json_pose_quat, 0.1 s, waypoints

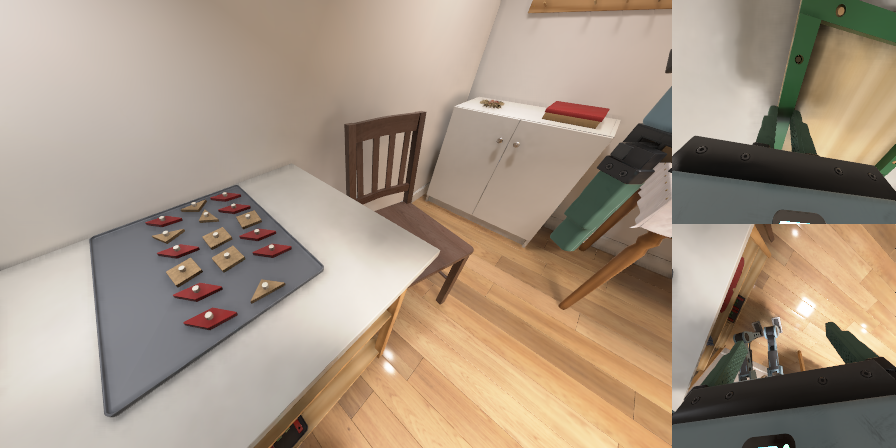R 386 -276 276, 0 0 -100, 0 -100 0, 110. L 220 614 35, 1 0 -100, 67 74 1, 19. Base. Head 1 41. Camera 233 1 421, 75 1 -66, 1 -100 0
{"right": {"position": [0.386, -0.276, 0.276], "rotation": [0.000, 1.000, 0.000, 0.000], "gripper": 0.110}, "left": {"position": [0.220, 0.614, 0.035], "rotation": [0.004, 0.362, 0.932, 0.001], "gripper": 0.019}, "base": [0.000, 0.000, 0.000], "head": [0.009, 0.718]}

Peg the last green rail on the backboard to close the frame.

{"right": {"position": [0.385, -0.276, 0.276]}, "left": {"position": [0.220, 0.614, 0.031], "rotation": [0.004, 0.359, 0.933, 0.003], "gripper": 0.000}}
